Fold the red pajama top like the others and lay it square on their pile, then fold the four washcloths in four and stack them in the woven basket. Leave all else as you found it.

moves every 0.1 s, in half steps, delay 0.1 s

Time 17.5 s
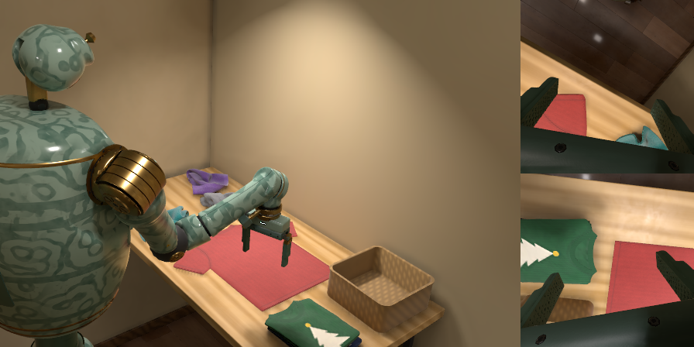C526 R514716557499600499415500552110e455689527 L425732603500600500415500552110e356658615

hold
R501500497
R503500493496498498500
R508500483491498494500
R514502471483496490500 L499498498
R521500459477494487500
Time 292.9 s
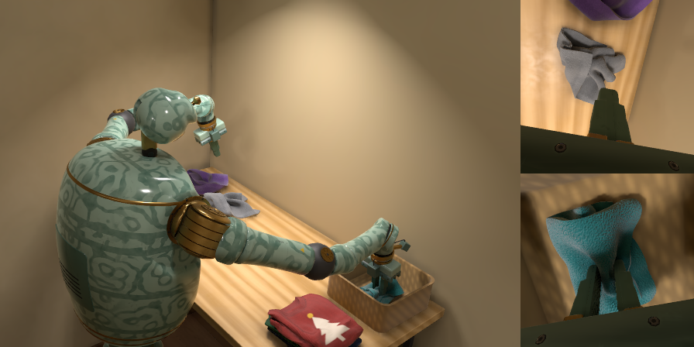C526 R606761586512599511563501422017e546701532 L472714724526594522578466553000e393672680

R502506496
hold
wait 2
R501506497500502500540
R501504497500502500540
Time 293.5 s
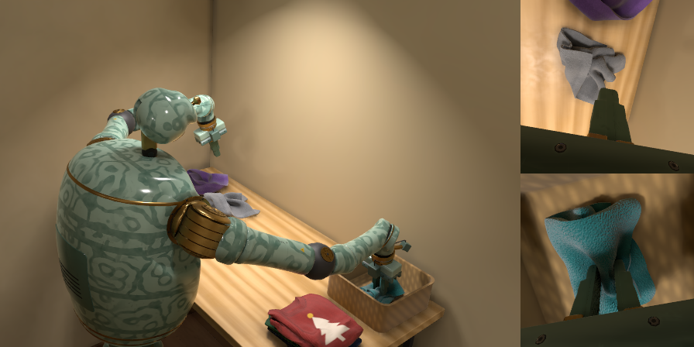C526 R606762586512599511563501422017e546701532 L472714724526594522578466553000e393672680

R501502497499500498540
R499500498499500498514
R497502499
R498504501
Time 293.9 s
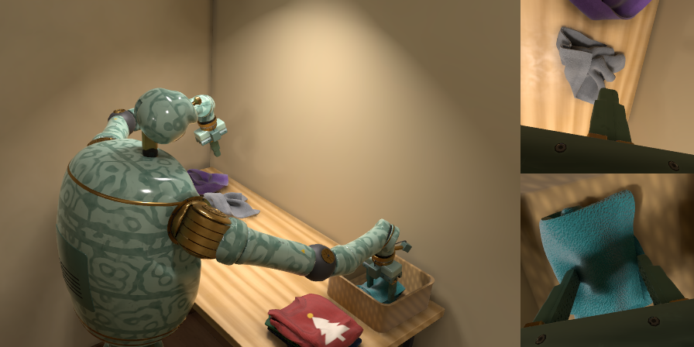C526 R606762585512599511562501422070e546701531 L472714723526594522578466553000e393672680

hold
hold
R499500498
hold
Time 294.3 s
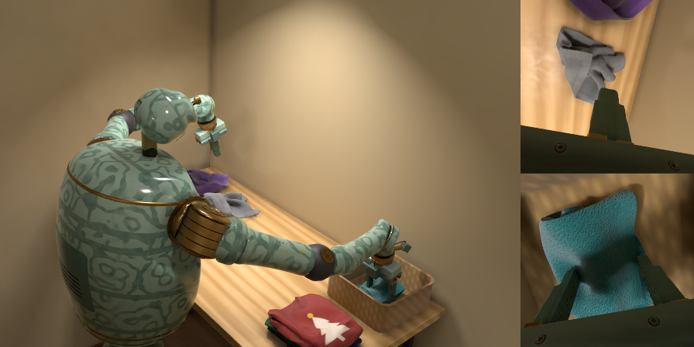C526 R606762586512599511562501422070e546701531 L472714723526594522578466553000e393672680

hold
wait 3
R498484501
R498466501
R498448501498498501500
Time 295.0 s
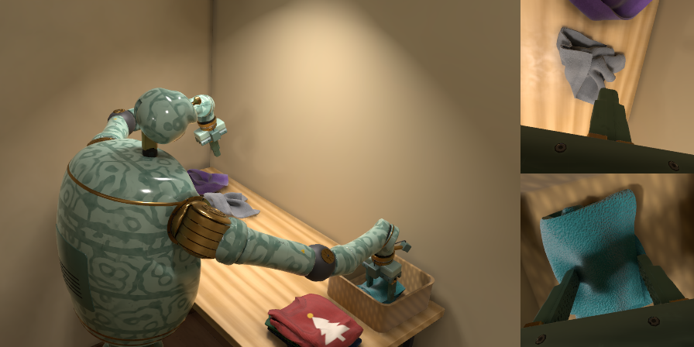C526 R606761586512599511562501422070e546701530 L472714724526594522578466553000e393672680

R497434502
R498426504501500497500
R500424500502500496500
R499424498505500497500
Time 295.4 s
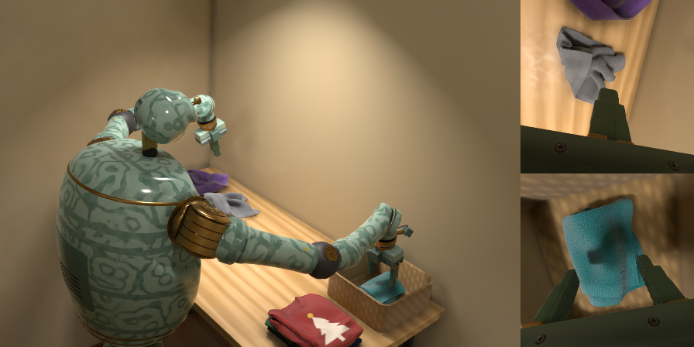C526 R606747586513599510563500422070e548698528 L472714724526594522578466553000e393672680

R499424498504500495500
R496428498504500495500
R496432498505500497500
R499442498503500498500
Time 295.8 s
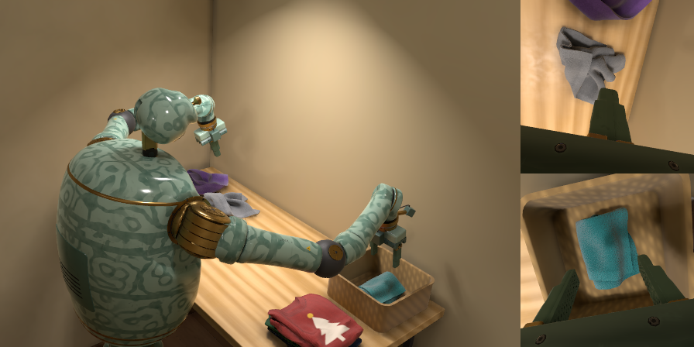C526 R606731586517598514563500422070e550694524 L472714724526594522578466553000e393672680

R499458498
R499478498
R499494498500500500500
R499500498
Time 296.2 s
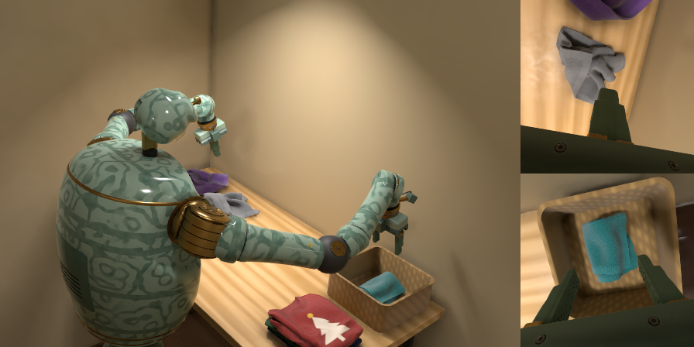C526 R605721586518597515563500422070e552690524 L472714724526594522578466553000e393672680

hold
R497502499500500500496
R498514501
R501530502498500501500
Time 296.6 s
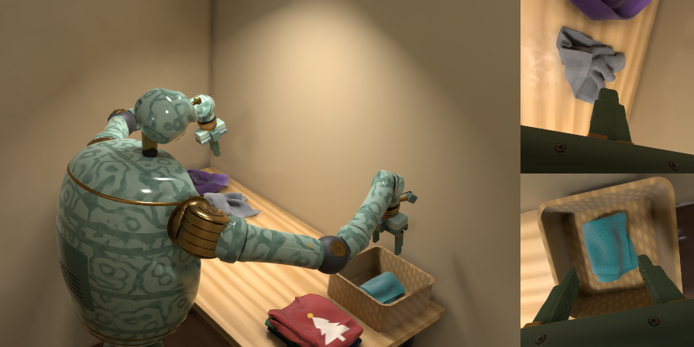C526 R605721586518597515563500422066e552690523 L472714724526594522578466553000e393672680

R501550504497500502500
R502562506498500504500
R502568506498500504500
R502568503496500505500
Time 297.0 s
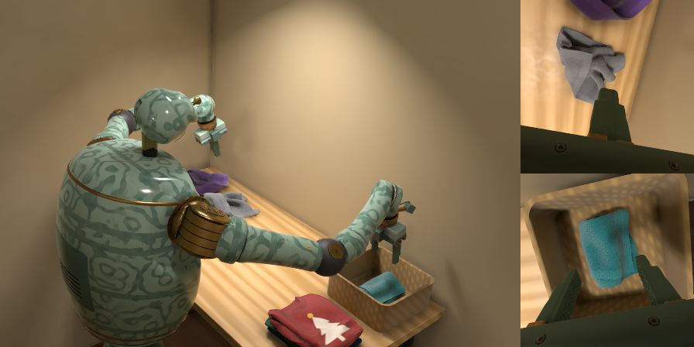C526 R605732587516598513563500422066e550694525 L472714724526594522578466553000e393672680

R499570503496500505500
R498570501497500502500
R499568498
R501564497
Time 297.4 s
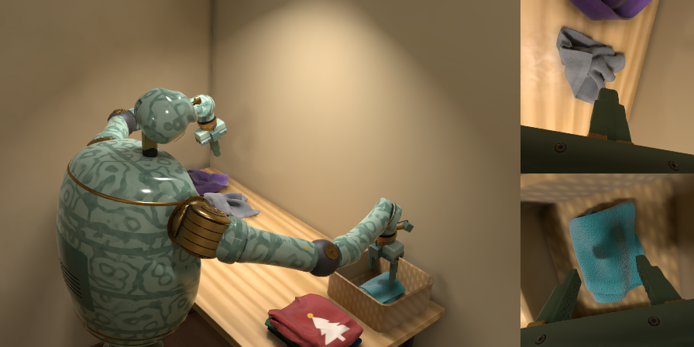C526 R606748588512599510563500422066e548697530 L472714724526594522578466553000e393672680

R500552500
R500536500
R500518500
hold
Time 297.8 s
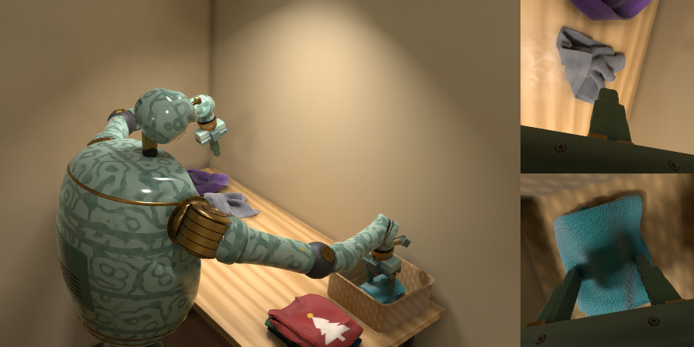C526 R606760588512599510563500422066e546701532 L472714724526594522578466553000e393672680

hold
hold
R500502500
hold
R500502500
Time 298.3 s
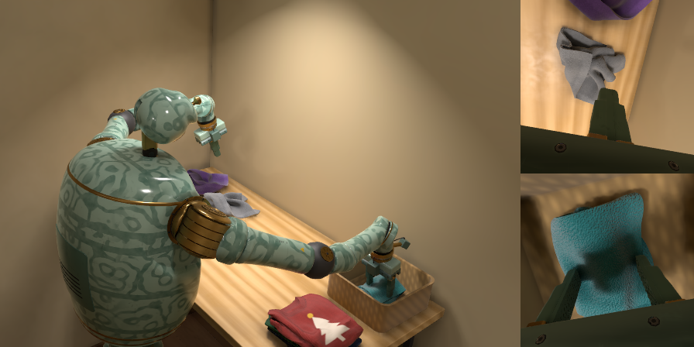C526 R606761588513599510563500422066e545701533 L472714724526594522578466553000e393672680

R500502500
R499502498
R499502498
R500502500
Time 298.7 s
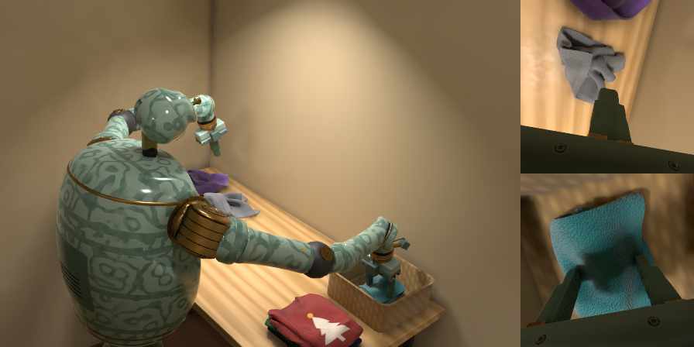C526 R606761588513599510563500422066e545701533 L472714724526594522578466553000e393672680

R500504500
hold
hold
hold
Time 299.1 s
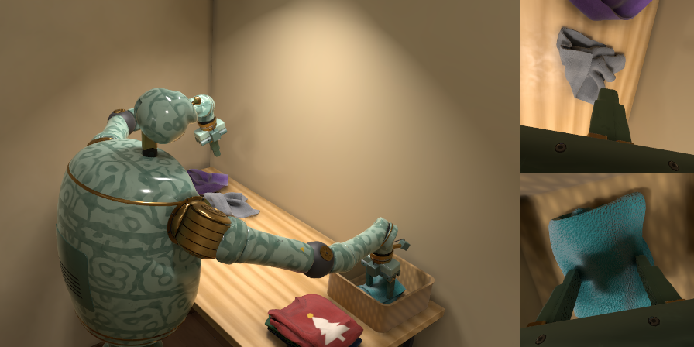C526 R606762588513599510563500422066e545701533 L472714724526594522578466553000e393672680

R500502500500500500540
hold
R500502500
R500502500
hold
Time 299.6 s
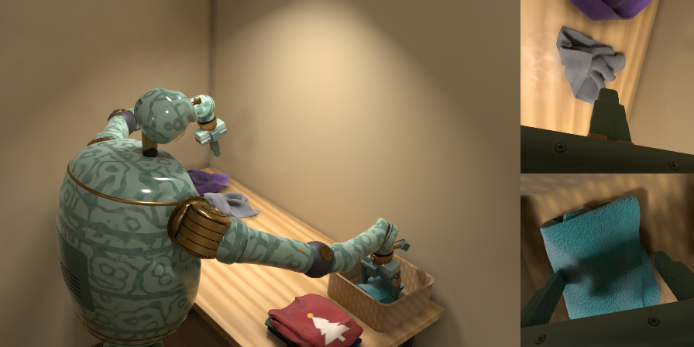C526 R606762588512599510563500422106e545701534 L472714724526594522578466553000e393672680

R500502500
hold
R500502500
R500502500
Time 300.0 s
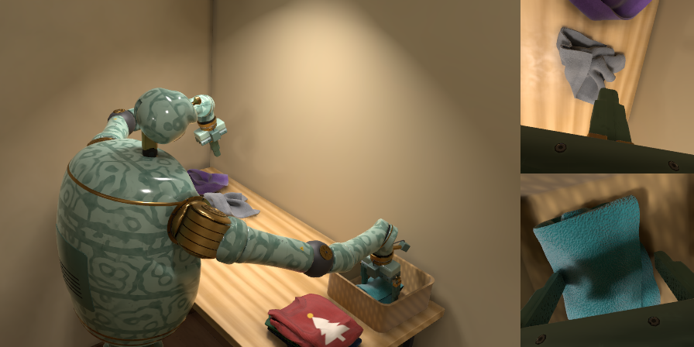C526 R606763588512599510563500422106e545701534 L472714724526594522578466553000e393672680

R500502500
R500502500
hold
hold
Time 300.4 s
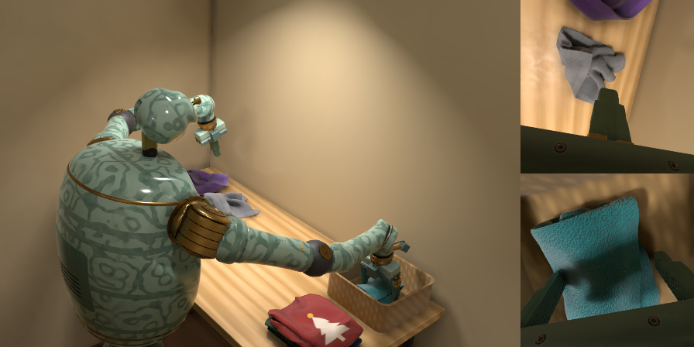C526 R606764588512599511563500422106e545701535 L472714724526594522578466553000e393672680

R499482498
R498460497
R498442497498502501500
R498430497
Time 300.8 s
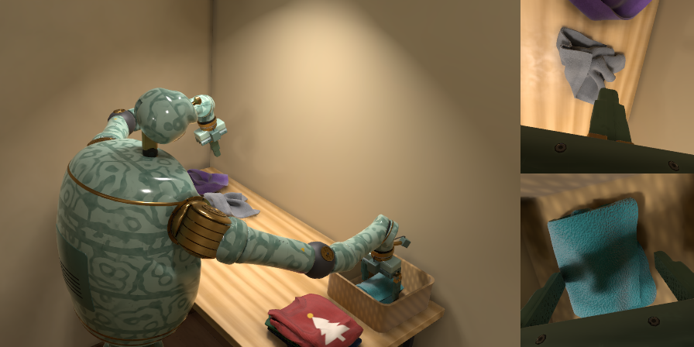C526 R606758588512599510563500422106e546700533 L472714724526594522578466553000e393672680

R495424496502508499500
R497422495504514499500
R495422496504514499500
R495426496504514499500
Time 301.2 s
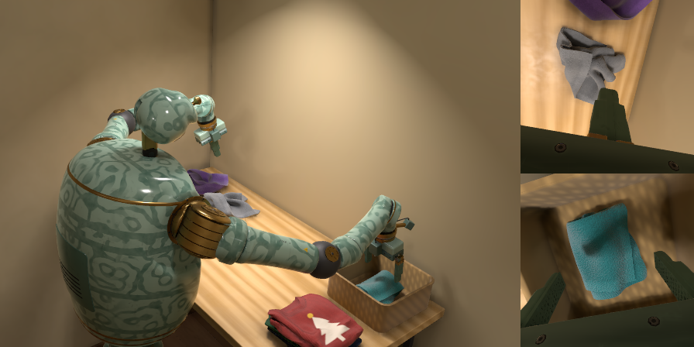C526 R605741587514598511557501418106e548697528 L472714724526594522578466553000e393672680

R495440496504512499500
R496454498503510498500
R497474499
hold
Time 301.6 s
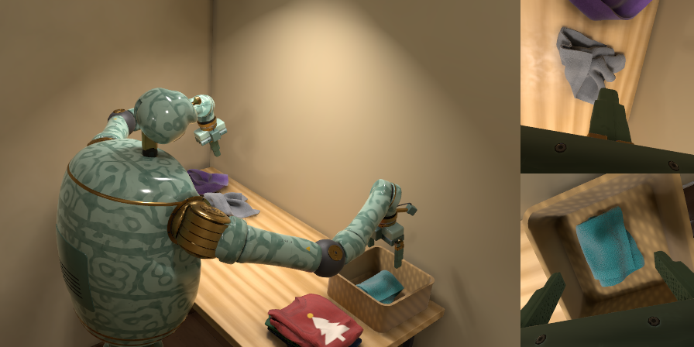C526 R605729587517598513550503413106e550694525 L472714723526594522578466553000e393672680

hold
hold
R499498498501504502500
R498498497501510502500
R498498494501512502500
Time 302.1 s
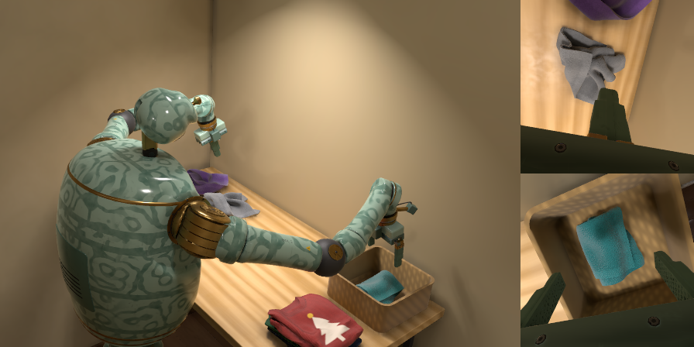C526 R604728587516598513548503413106e550694525 L472714724526594522578466553000e393672680

R498498494501514504500
R498496494501518504500
R498496494501520502500
R499498491502522503500
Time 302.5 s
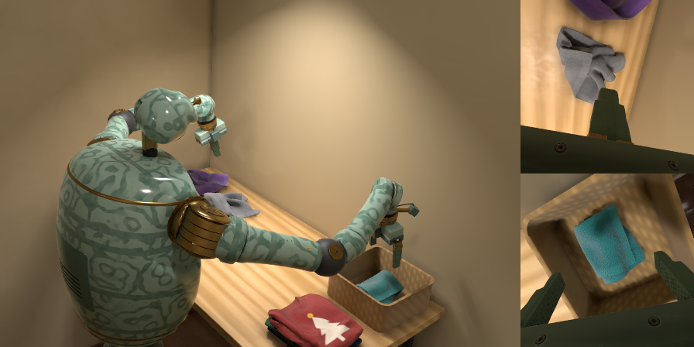C526 R604728586515598512538505408106e550693525 L472714724526594522578466553000e393672680

R498498489502524503500
R496496491501526504500
R496496491502528506500
R497496492503530505500
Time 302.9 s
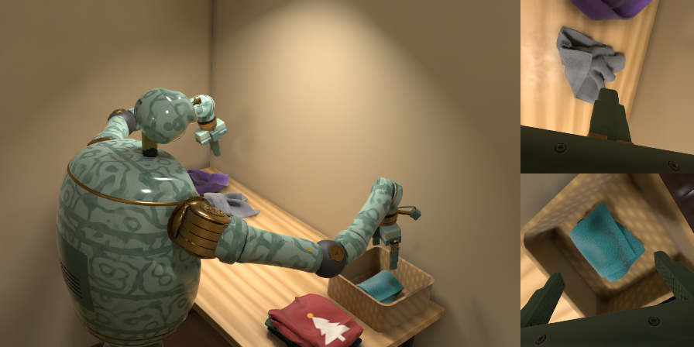C526 R604728584515598510520507402106e551693524 L472714723526594522578466553000e393672680

R496498491503532505500
R497498488502532506500
R497496488502532506500
R496496491502534506500
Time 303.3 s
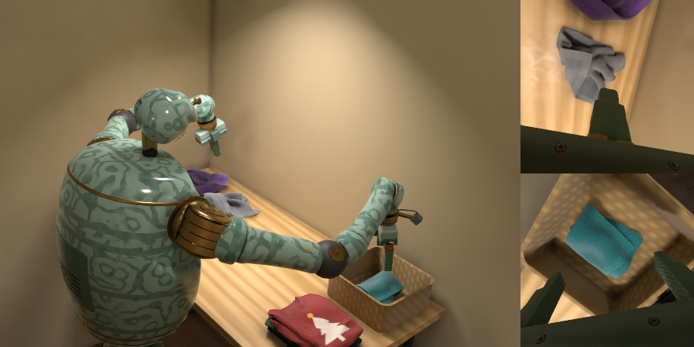C526 R603727582513599509495510401106e551693523 L472714724526594522578466553000e393672680

R496498491502534506500
R496498491502534506500
R496498491503534505500
R496498491503534505500
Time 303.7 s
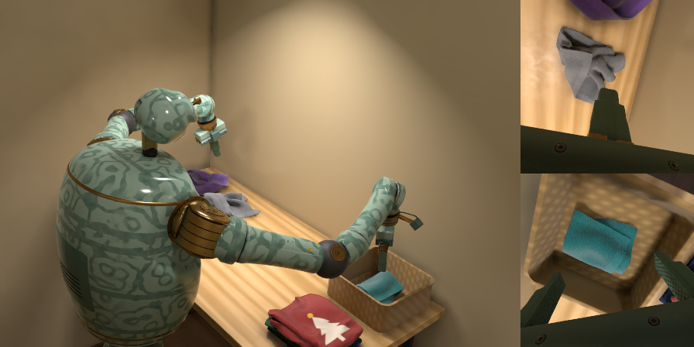C526 R603727580511599507469510406106e551692522 L472714724526594522578466553000e393672680

R495500489502534506500
R496500491502534506500
R494498492502534506500
R494498492502534506500
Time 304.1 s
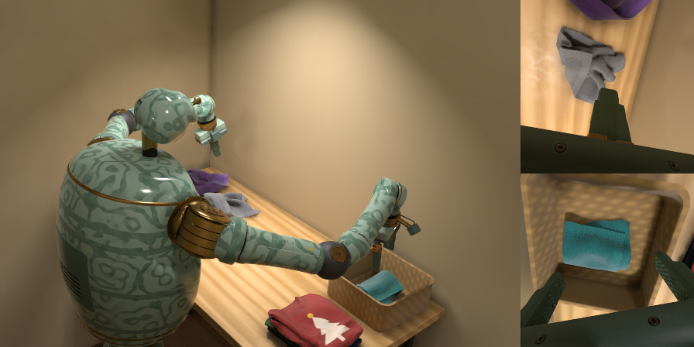C526 R602727578509599507444511418106e552692520 L472714724526594522578466553000e393672680

R494500492501534504500
R494500492499534503500
R496500491499534503500
R496500491501534504500
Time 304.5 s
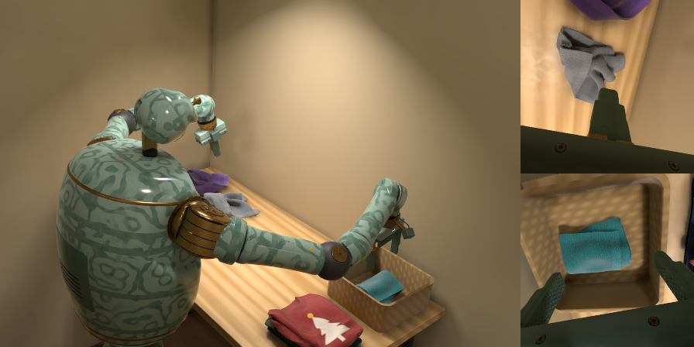C526 R601727576507600505424509435106e552691519 L472714724526594522578466553000e393672680

R494500492501534504500
R495502493499534503500
R495502493499534503500
R494500492499534503500
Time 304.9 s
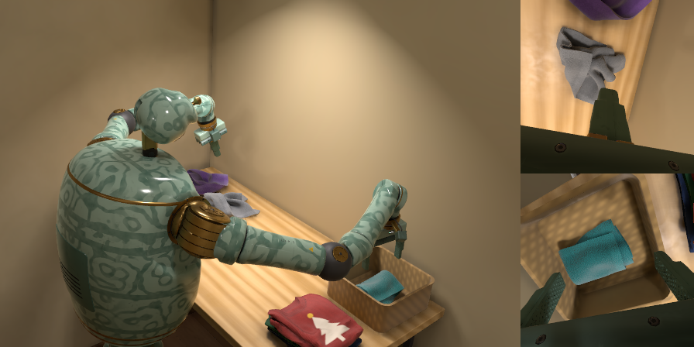C526 R600727574506600503410507458106e552691517 L472714724526594522578466553000e393672680

R494502492499534503500
R494502492499534503500
R495502493501534504500
R495504493501534504500
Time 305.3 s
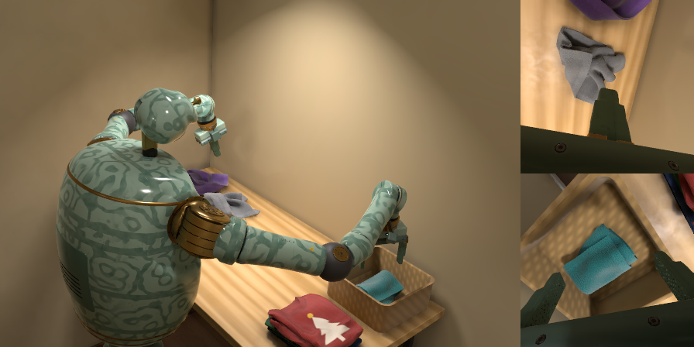C526 R599728573505600502401505484106e553690516 L472714724526594522578466553000e393672680

R494504492499534503500
R495502493499530503500
R495502493499528503500
R494504495499528503500
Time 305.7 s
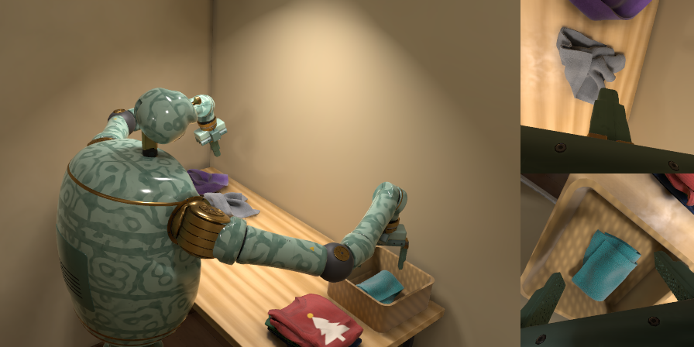C526 R598729571503600501400503509106e553689515 L472714724526594522578466553000e393672680

R495504496499524503500
R497502495499522503500
R497502495499520503500
R495502496501518502500
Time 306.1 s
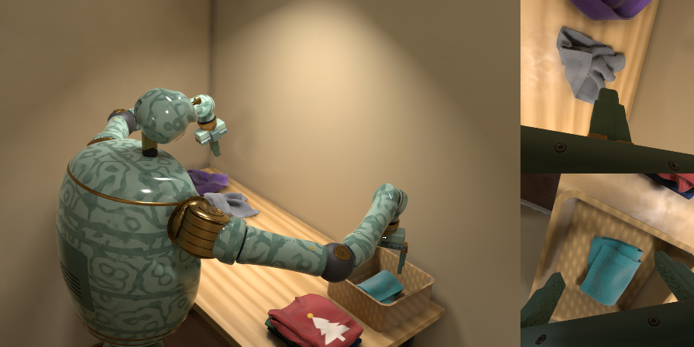C526 R597730571501600500404501528106e553689514 L472714724526594522578466553000e393672680

R496502498500516500500
R498502497498512501500
R499500498501510502500
R499500498500506500500
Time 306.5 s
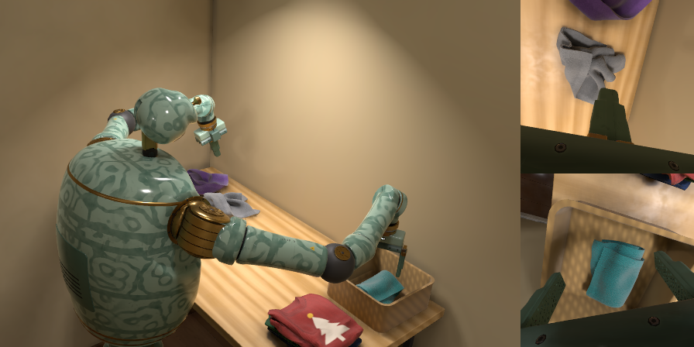C526 R597730570500600500408500540106e553689513 L472714724526594522578466553000e393672680

hold
R497498499500500500500
hold
R501498502500500500460
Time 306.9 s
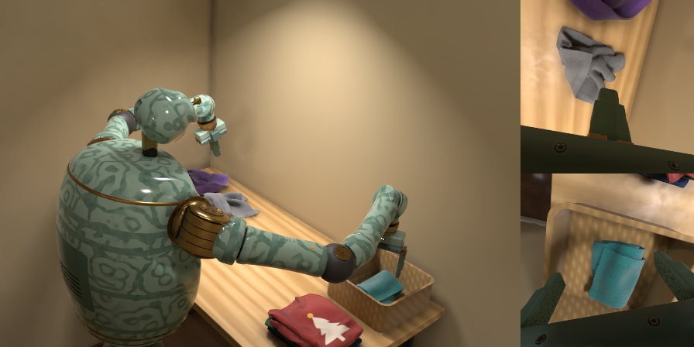C526 R596731570500600500410500543106e553689513 L472714724526594522578466553000e393672680

R507500510502504499460
R512500518503508498460
R518502529505512497480
R522502536505516494500
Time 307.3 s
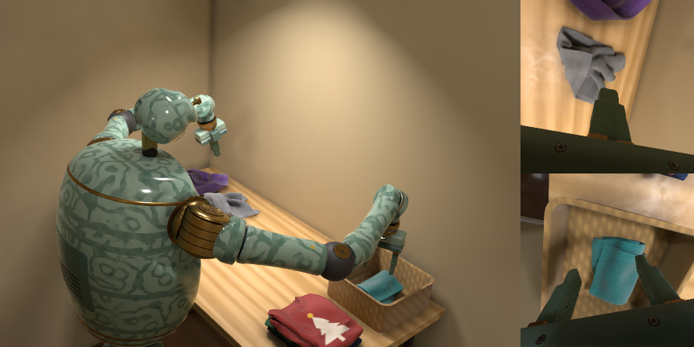C526 R598731572500600501411500545065e553689515 L472714724526594522578466553000e393672680

R524506539507518493500
R525510541509520492500
R525514536509522492500
R520516530507522493500
